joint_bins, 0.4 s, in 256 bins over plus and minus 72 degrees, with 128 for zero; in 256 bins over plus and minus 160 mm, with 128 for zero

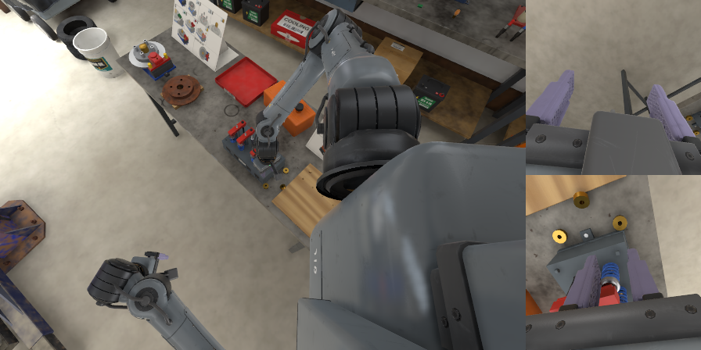R joints -10 75 -49 105 -34 -28 144, 182 -433 140, -1 0 -100, 74 67 0, 35. L joints 18 -7 -37 86 21 -106 17, 463 -8 302, 0 0 -100, 0 -100 0, 94. Torso joints 773. Base. Head -85 68. Camera 165 -57 1021, 3 -37 -93, -100 -9 0

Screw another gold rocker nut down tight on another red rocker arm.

132 104 124 101 135 127 108 96 128 128 128 128 128 128 128 255 128 128 128 128 128 128
